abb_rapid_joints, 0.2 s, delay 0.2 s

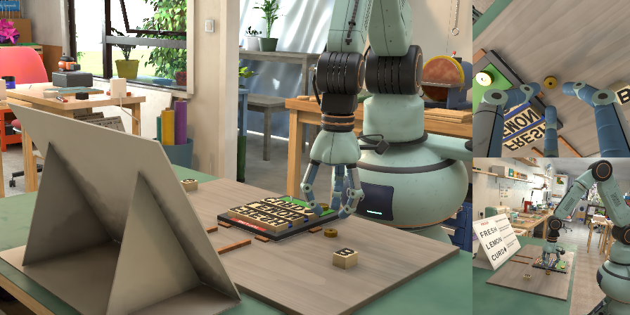R joints -17 23 121 -4 29 -2, 381 124 69, 0 0 -100, 92 40 0, 36, tips 0 -26 146, 22 13 147, -22 12 147. Torso joints 290. Base. Camera 1264 735 412, -69 -68 -23, -70 71 2
MoveAbsJ [-17.5,23.2,121.0,-4.4,29.2,-2.3], vmax, fine, tool0;
g_MoveTo 35.6;
Set_thumb [0.0,-25.9,146.5];
Set_index [22.4,12.7,146.7];
Set_middle [-22.5,12.4,146.7];
Set_torso [290.4];
Set_base [0.0,0.0,0.0];

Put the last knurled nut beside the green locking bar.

MoveAbsJ [-17.4,25.2,121.4,-4.7,26.8,-1.9], vmax, fine, tool0;
Set_thumb [0.0,-26.0,146.4];
Set_index [22.0,12.2,146.9];
Set_middle [-22.3,11.8,146.6];
Set_base [0.1,0.0,0.0];
